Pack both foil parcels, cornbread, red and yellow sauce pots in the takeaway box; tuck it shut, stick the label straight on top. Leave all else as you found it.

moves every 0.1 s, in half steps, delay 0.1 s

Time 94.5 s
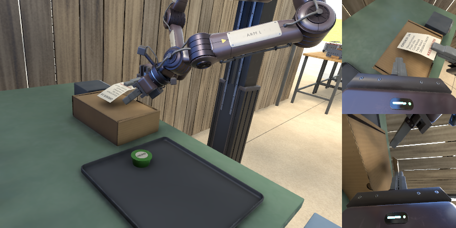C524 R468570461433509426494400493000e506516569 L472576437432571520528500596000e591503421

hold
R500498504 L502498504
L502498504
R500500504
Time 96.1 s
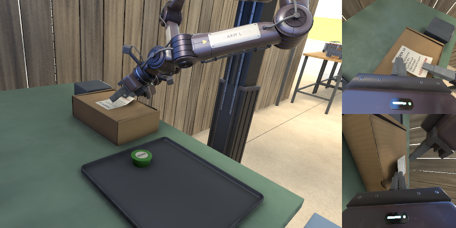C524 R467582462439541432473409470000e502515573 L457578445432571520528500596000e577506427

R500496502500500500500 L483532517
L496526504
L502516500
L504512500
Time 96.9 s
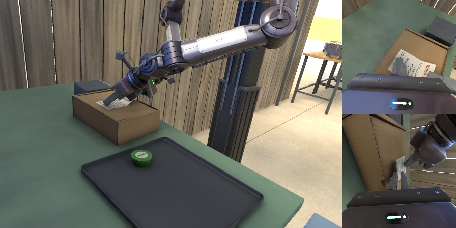C524 R470581464439541432472409470008e503514575 L454583447431570520528500596000e573507430

R517486531500500500506 L504512500
R512474537e486484537 L504502500
R504462542500500500519 L508492506
R496460542502500498500 L527494527
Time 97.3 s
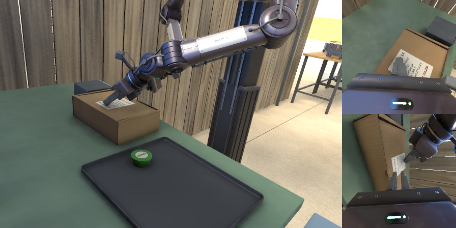C524 R472576472439541432472409470025e501511583 L454583448432571520528500596000e573507430

R496464540508500494520 L544500548
R494468536512500489500 L536510536
R492472532513500487522 L513512513
R483476531515500487500 L502514502
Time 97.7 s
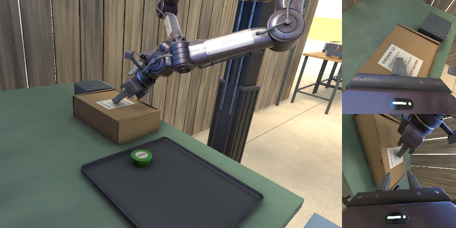C524 R470569480442551436466414462059e495505593 L460583454431570519527500596000e579509431

R481478529515500487521
R483478529513500487500
R487478527513500487500 L504512502
R493484516 L504502502
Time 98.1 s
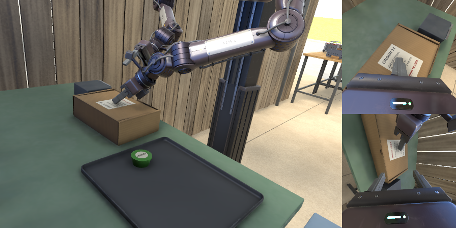C524 R467564487448563442458422453080e489497599 L460583454431570520528500596000e579509431

L508494508
R502498500500500500500 L527496531e520500497
L546502550
L538508536
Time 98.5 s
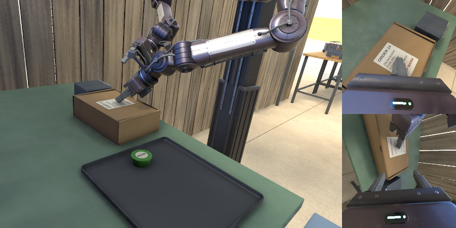C524 R466563487449564443457423452080e489496600 L465583460432571520528500596000e584509431

L515512513
L504514502
L502514500
R498500500
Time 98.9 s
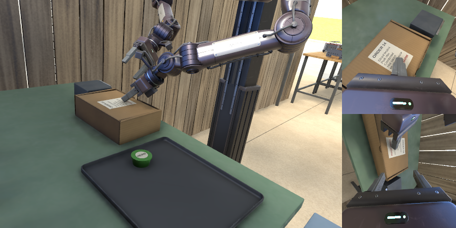C524 R467563487449564443457423453080e489496600 L467583461431570520527500596000e585510432

hold
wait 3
R500500500
R500502498
hold
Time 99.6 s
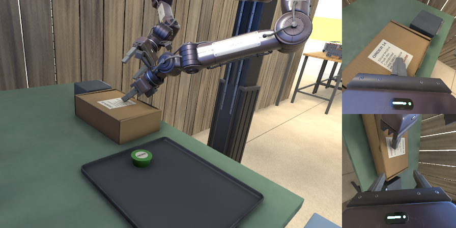C524 R467563487449564443457423453080e489497600 L467583461431570520528500596000e585510432

hold
hold
L506486500
L510458500500498496514
L520444493500488498500
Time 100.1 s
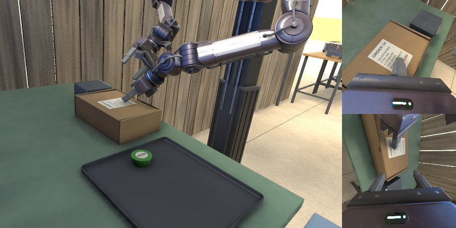C524 R466563487449564443457423453080e489497600 L468581461432571520527500596000e587509430

L544458490500478496532
L557470487500470496500
L563478485500468496540
L563484483500466496529
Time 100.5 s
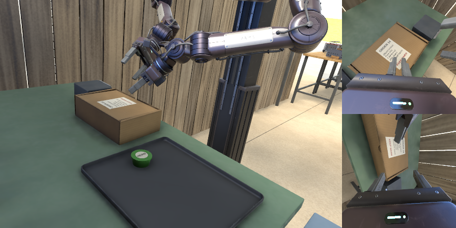C524 R467563487449564443457423453080e489497600 L477573459432573507510499600027e599508430

L563484483500466496532
L565484485500466496500
L565484485500468496517
L557486487500470496500e528490499
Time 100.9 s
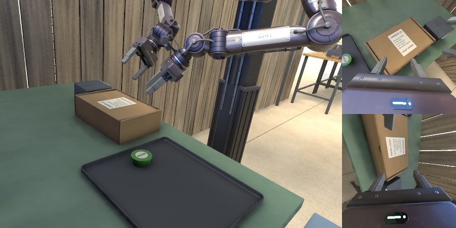C524 R466563487449564443457423453080e489497600 L491569455435575490484499599073e611505431

L550488490498474496500
L530494493498486498500
L510498498500496500500
hold
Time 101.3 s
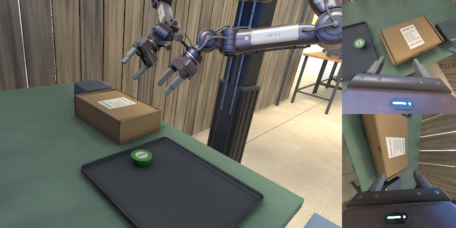C524 R467563487449564443457423453080e489497600 L500567453439577481470500595080e614504431

hold
hold
hold
hold
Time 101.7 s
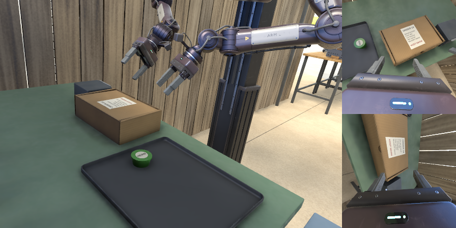C524 R466563487449564443457423453080e489497600 L500567453439577481469500595080e614504431

hold
hold
hold
hold
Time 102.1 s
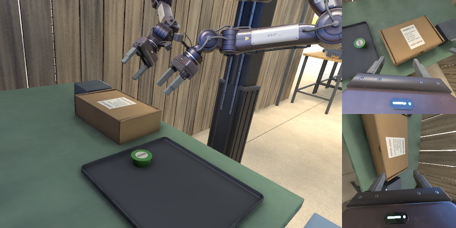C524 R466563487449564443457423453080e489497600 L500567453439577481470500595080e614504431

hold
hold
hold
hold
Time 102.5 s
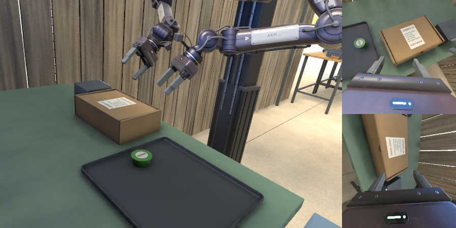C524 R466563487449564443457423453080e489497600 L500567453439577481470500595080e614504431

done
